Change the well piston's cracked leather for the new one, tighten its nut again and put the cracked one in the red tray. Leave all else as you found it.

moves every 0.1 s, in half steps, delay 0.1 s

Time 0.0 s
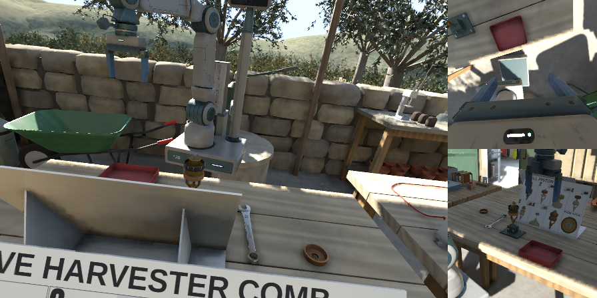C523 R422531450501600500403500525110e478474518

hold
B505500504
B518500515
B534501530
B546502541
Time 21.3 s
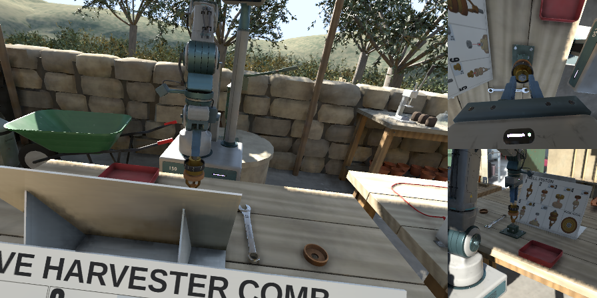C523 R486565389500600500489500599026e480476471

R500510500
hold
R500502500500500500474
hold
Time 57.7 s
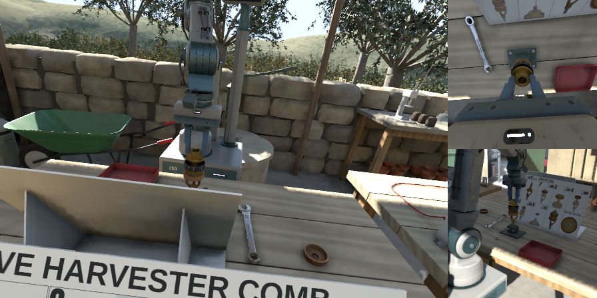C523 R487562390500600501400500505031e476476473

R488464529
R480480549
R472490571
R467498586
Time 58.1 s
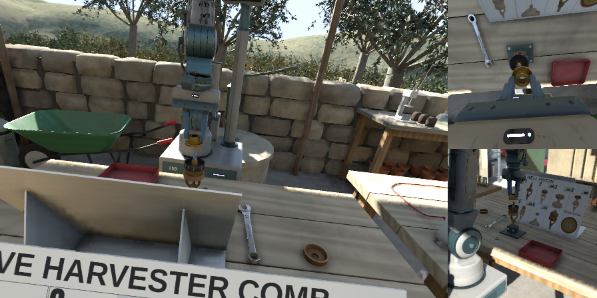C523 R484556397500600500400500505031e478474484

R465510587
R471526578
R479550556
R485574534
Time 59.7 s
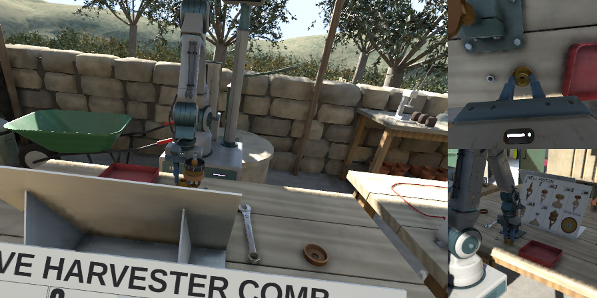C523 R475606417500600501400500505031e473477469

R500504500
R498502501500500500515
hold
hold
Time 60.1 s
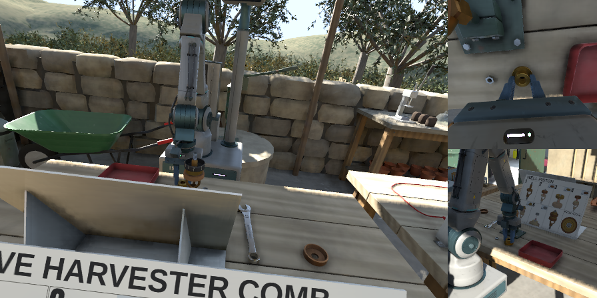C523 R475607417500600500400500505046e473477468

hold
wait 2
R500490500
R500474500500500500528
R501450502
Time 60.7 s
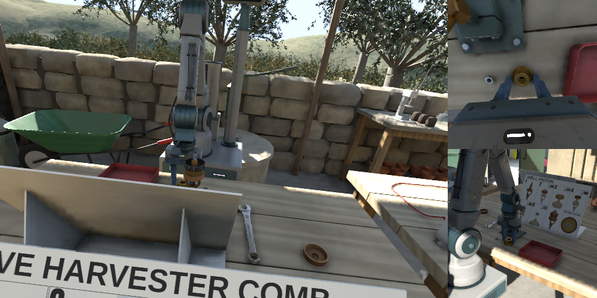C523 R475607417500600501400500505046e473477468

R500428500
R500408500
R500398500
R501392502
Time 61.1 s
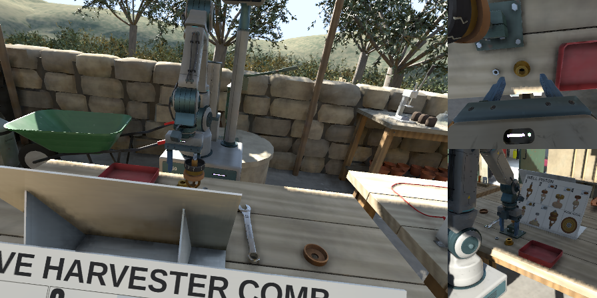C523 R475593417500600500400500505074e476474481

R502394499
R505400490
R508410476
R517434455
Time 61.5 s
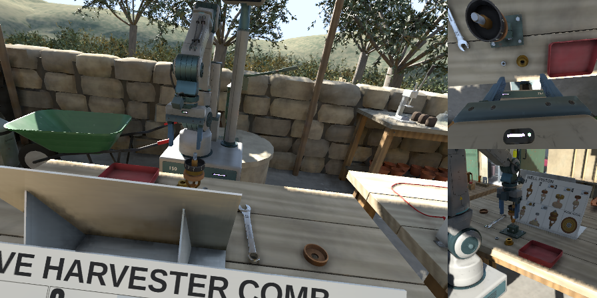C523 R476568416500600500400500505074e481474496

R526460434
R532486417
R534502411
R528508424
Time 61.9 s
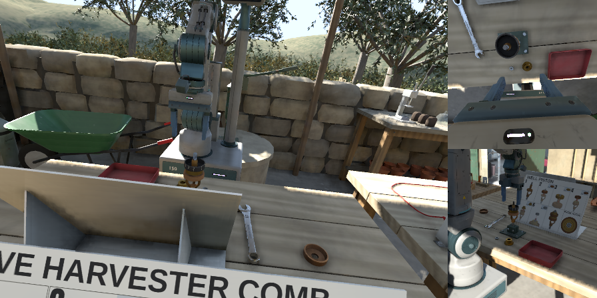C523 R481561404500600501400500505074e479474487

R522506442
R515504462
R510504477
R505502490
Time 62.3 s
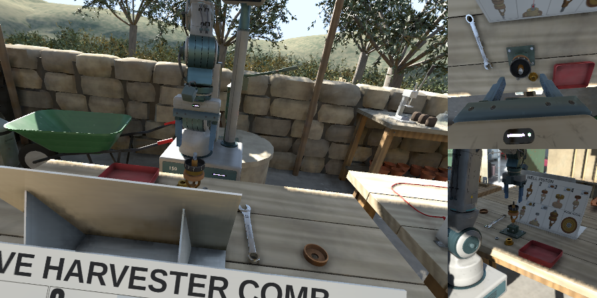C523 R486562391500600501400500505074e476476473

hold
hold
hold
hold
R500508500
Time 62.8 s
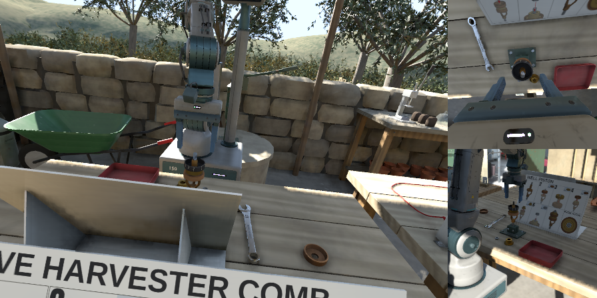C523 R487562390500600501400500505074e476476472

R500518500
R500530500
R500536500
R500536500
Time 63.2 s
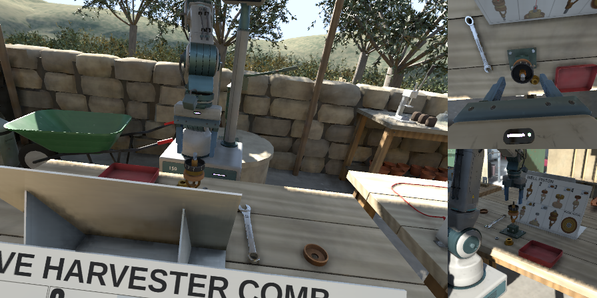C523 R487567390500600501400500505074e476476471

R500532500
R498526501
R500520500
R500514500
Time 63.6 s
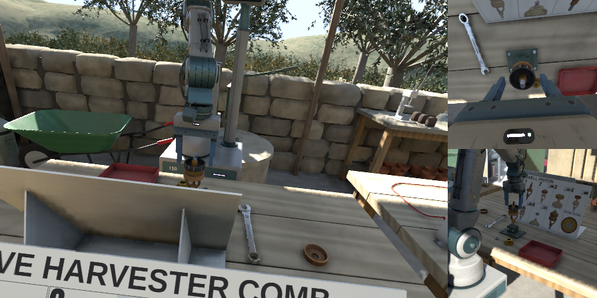C523 R486573390500600501400500505074e475477468

R500508500
hold
hold
R499500498500500500460
R500500500500500500460
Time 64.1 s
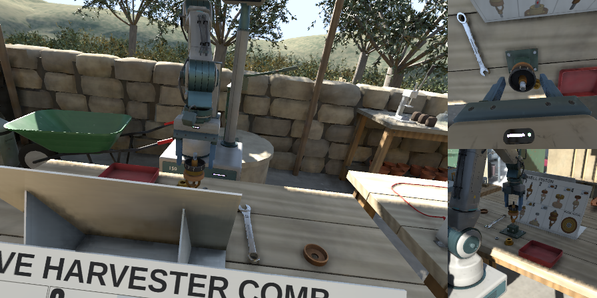C523 R487575390500600501400500505074e475477467

R500500500500500500460
R500500500500500500490
R500500500500500500490
R500500500500500500490
hold
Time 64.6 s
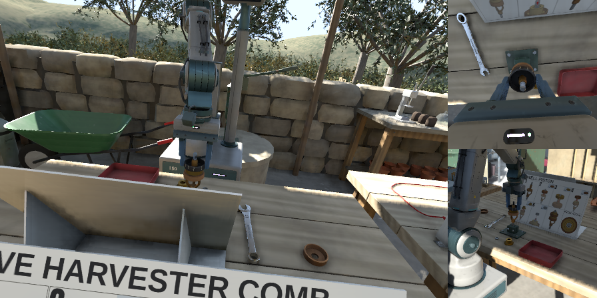C523 R486575390500600501400500505056e475477467

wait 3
R500490500
R500476500
R501462502
R501452502
R498446501
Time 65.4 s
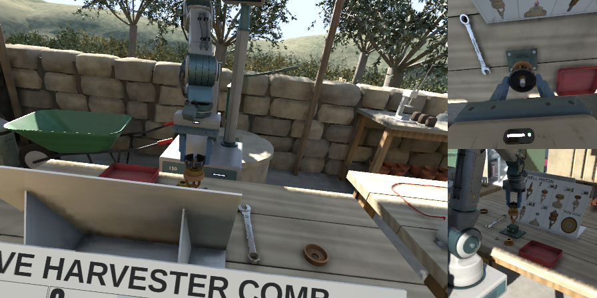C523 R486569390500600500400500505056e476476470

R493448503
R477460511
R457474521
R433488531
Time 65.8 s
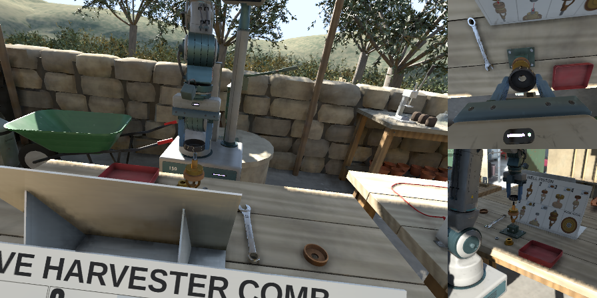C523 R484560391500600500400500505056e476475474

R414498538
R404506544
R402514545
R405524544
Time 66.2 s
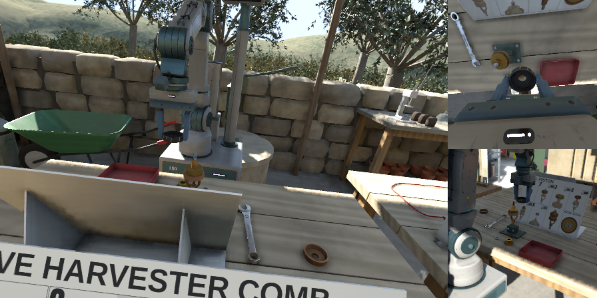C523 R468559398500600500400500505056e476474481

R409536542
R414550538
R420560536
R427572533
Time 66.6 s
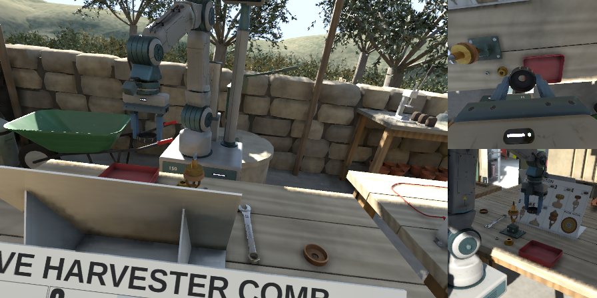C523 R448566407500600500400500505056e474474483

R434580530
R446584526
R456584519
R473574513e463512467
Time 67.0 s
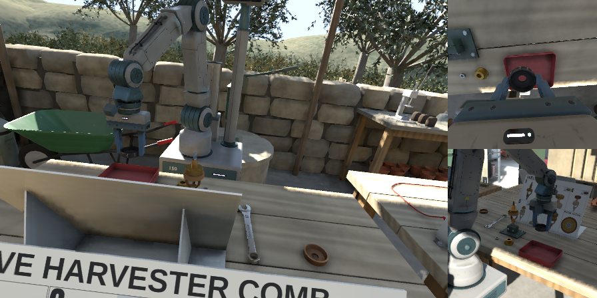C523 R433585413501600501400501505056e467476475

R485560506
R494540502
R500524500
R500510500
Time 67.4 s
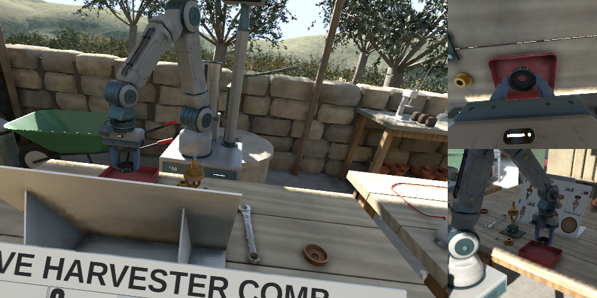C523 R431596415500600500400500505056e462478470

hold
R500500500
hold
R501500502
R501504508
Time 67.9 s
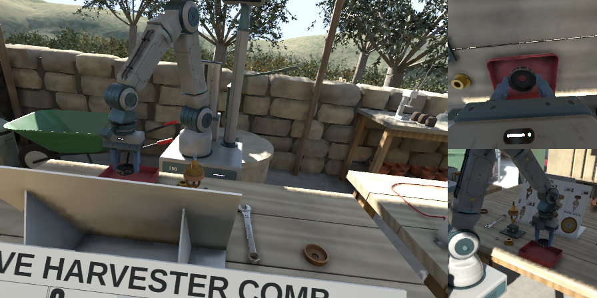C523 R431597415500600500400500505056e462478470

R500510517
R501522525
R500530528
R501536519
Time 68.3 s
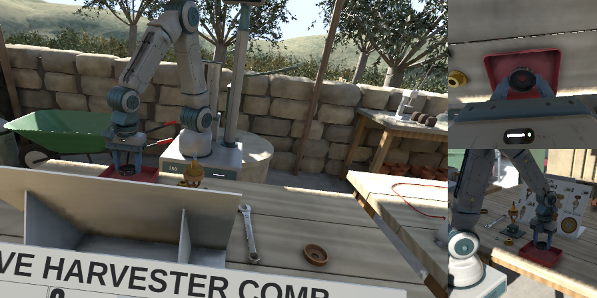C523 R431601419500600500400500505056e461478470

R500536506
R500532500
R500524500
R501516502
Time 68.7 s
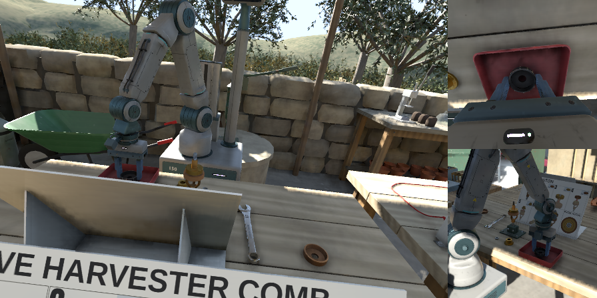C523 R431608420500600500400500505056e458480466

R500508500
hold
R500502500500498500514
hold
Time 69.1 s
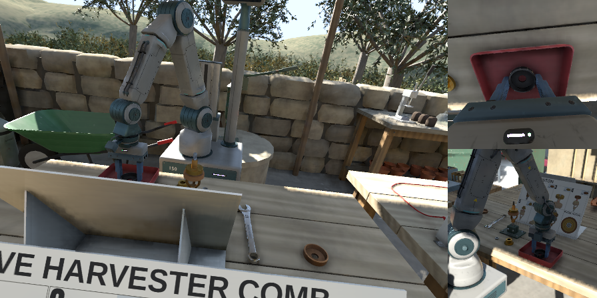C523 R431609420500600500400500505056e458480465

hold
hold
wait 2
R500488500
R500472500
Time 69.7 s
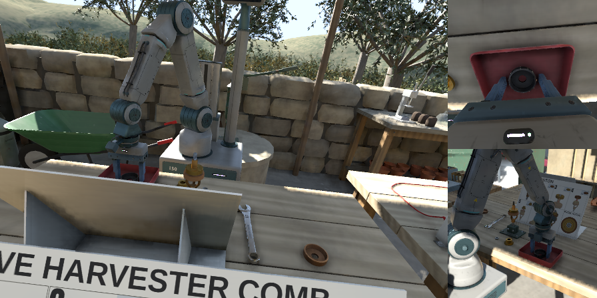C523 R431608420500600501400500505070e458480466

R502448499
R506426500500502500512
R523410499
R542404497500500500500
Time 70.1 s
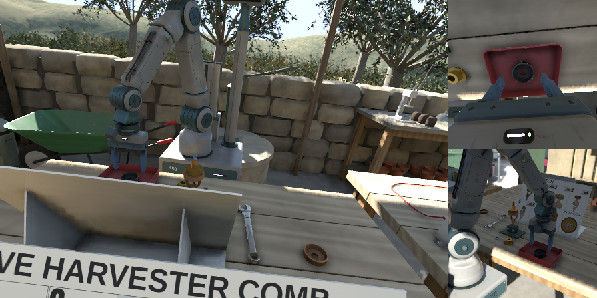C523 R432597420500600500400500505082e463477472

R559408496
R569414494
R576418492
R580422490
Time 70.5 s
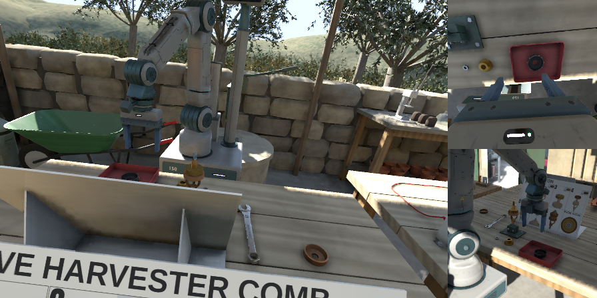C523 R444578419499600500400499505082e475474487

R584430484
R589438480
R594448472
R598458466
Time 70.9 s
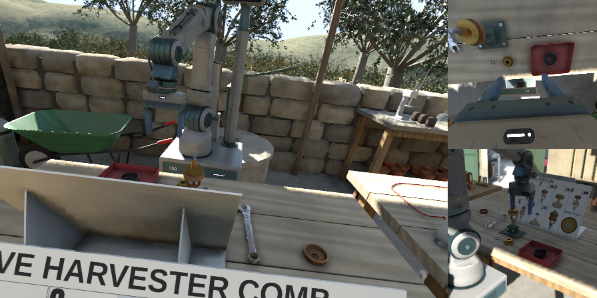C523 R462563416499600500400499505082e481474496

R599472461
R600482459
R600490454499500498500
R601498452
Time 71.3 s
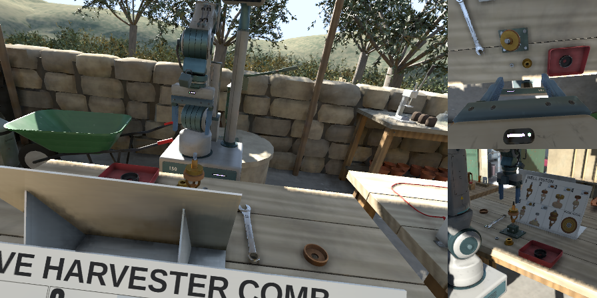C523 R484557408499600501400499505082e481474493

R600504448
R597510447
R597516447
R595522447
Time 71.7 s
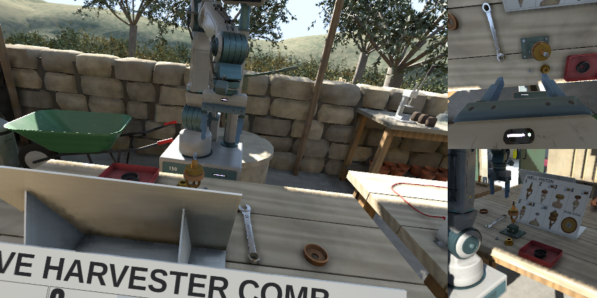C523 R504559397499600501400499505082e479475479

R592528444
R589534443
R587540442e512538401
R582546442
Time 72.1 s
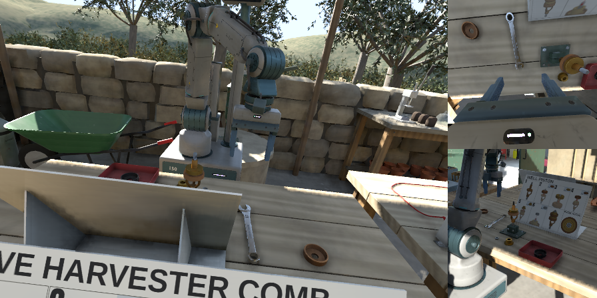C523 R524565386499600501400499505082e480480460

R578552441
R578556441
R576556442
R574556441
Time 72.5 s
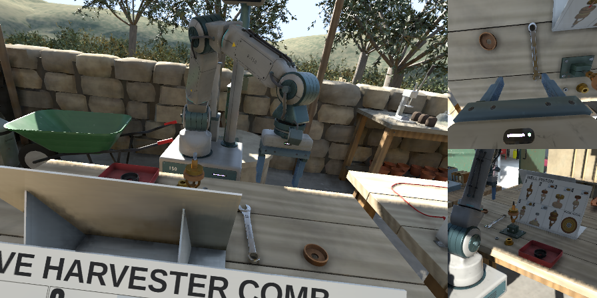C523 R541576374500600501400499505082e486490440

R574556441
R574558443
R569562445
R561566452
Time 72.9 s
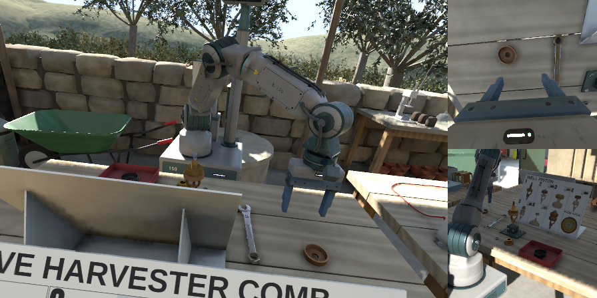C523 R558588362500600501400500505082e498505425

R542564464497502499500
R524556478
R506538489
R500524496
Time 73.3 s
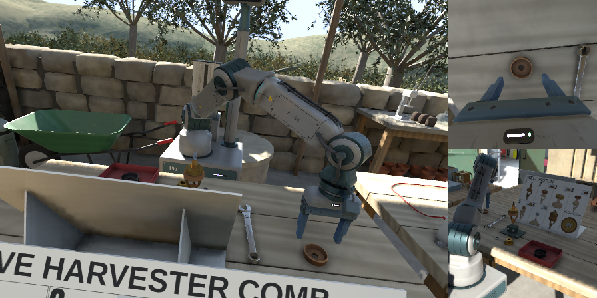C523 R566601356500600500400500506082e508519418

R500512500
R500504500
hold
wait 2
R499504492
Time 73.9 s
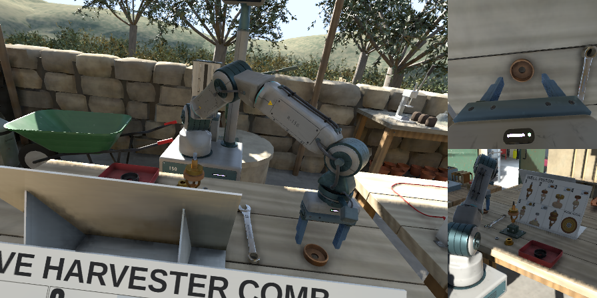C523 R566603356500600500400500506082e508519417

R499510486
R499520487
R502528493
R501528497
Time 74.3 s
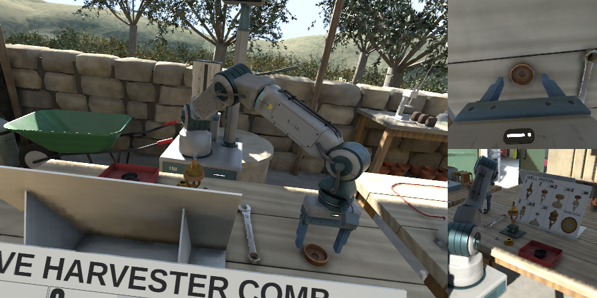C523 R566605354500600500400500506082e509523416

R499522498
R498514501
R500510500
hold
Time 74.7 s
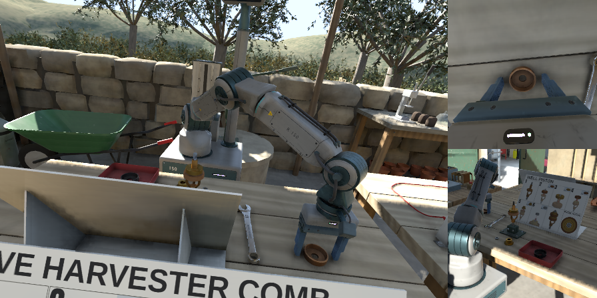C523 R566610353500600500400500506082e510524415

R500502500
R498500501500500500460
R498500501500500500460
R500498500500500500460
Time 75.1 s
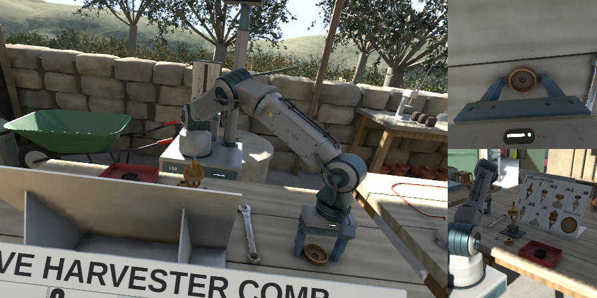C523 R566610353500600500400500506057e510524415

R500498500500500500490
R500500500500500500490
R500500500500500500490
hold
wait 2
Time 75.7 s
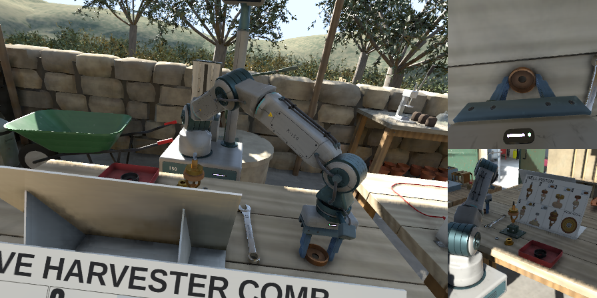C523 R566610353500600500400500506056e510524415

hold
R498488501
R498474501e492492501
R496448501
R491428504
R473414513
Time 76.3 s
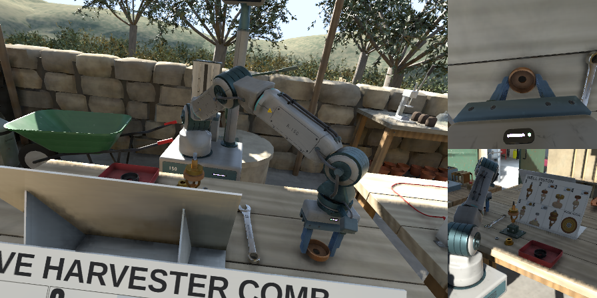C523 R566605353500600500400500506056e508522416

R453416523
R434422530
R424428536
R420432538503500501500
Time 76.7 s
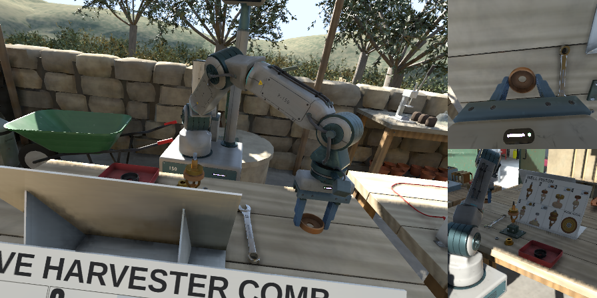C523 R555586358500600499400500506056e497505425

R420432538
R422432537
R418432539e445446558
R415438540
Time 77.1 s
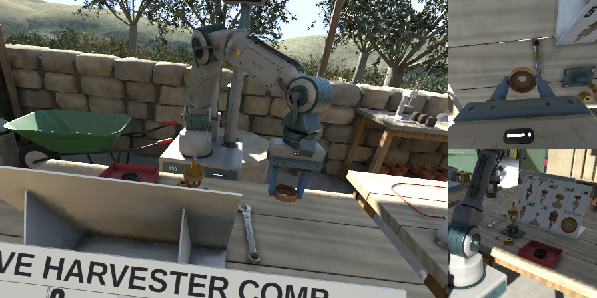C523 R540573365500600500400500506056e489495433

R413448541
R409458542
R405468544
R402480545
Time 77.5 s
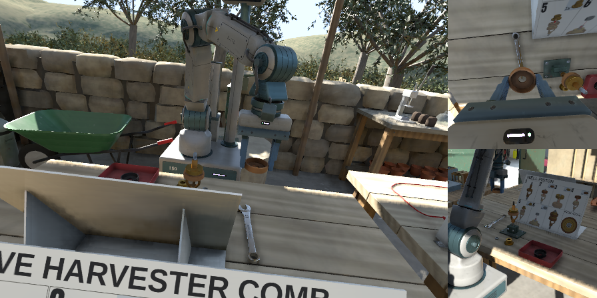C523 R519561375500600500400500506056e477483452

R401492548
R404502544
R407508543
R423510534
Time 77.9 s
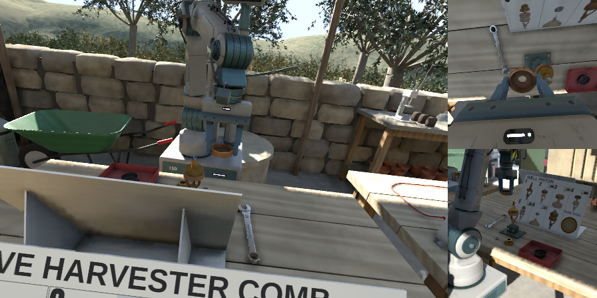C523 R498560384500600500400500506056e474477466

R442508527
R462506517
R477502511
R490500506
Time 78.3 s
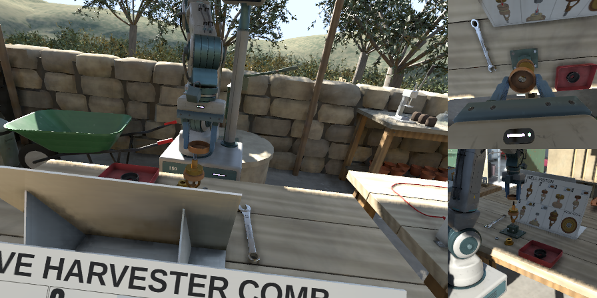C523 R487562389500600500400500506056e474476472

R496500501
hold
hold
R500510500
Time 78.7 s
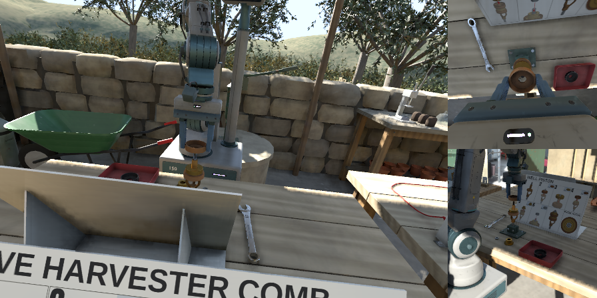C523 R486562389500600501400500506056e474476472

R500520500
R500530500
R500534500
R500536500
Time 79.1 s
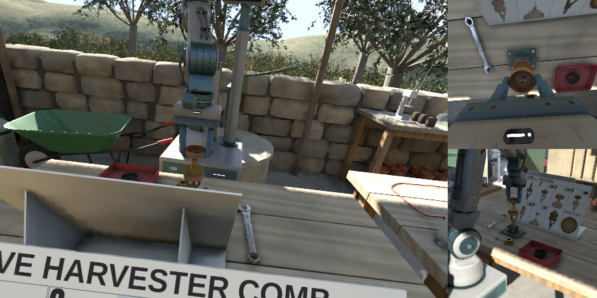C523 R486566390500600501400500506056e473476471

R500534500
R501530502
R501522502
R500514500
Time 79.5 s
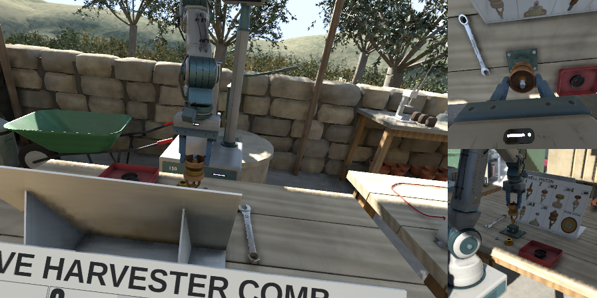C523 R486574390500600500400500506056e472477468

R500510500
hold
hold
hold
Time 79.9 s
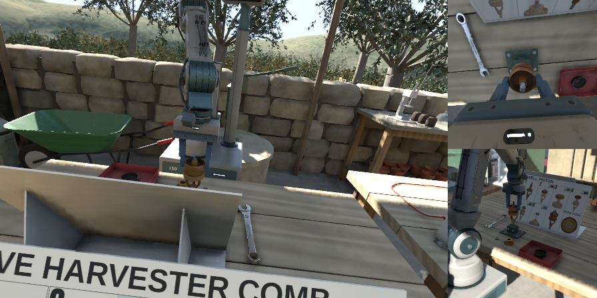C523 R486575390500600501400500506056e472477467

R500500500500500500515
R500500500500500500514
hold
hold
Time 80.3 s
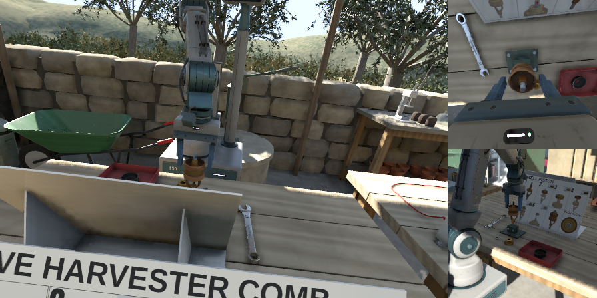C523 R486575390500600501400500506070e472477467

R500492500
R501480502
R499462503
R499440503
R497434508
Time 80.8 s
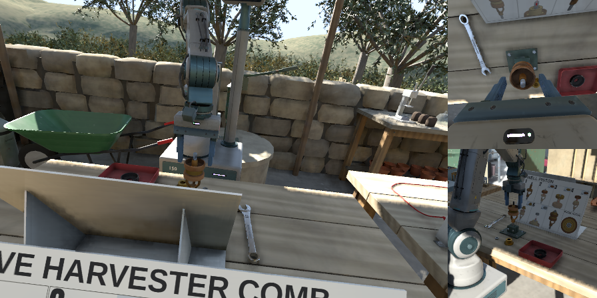C523 R486569390500600500400500506070e473476470

R493442520
R483464543
R473484569
R467500586
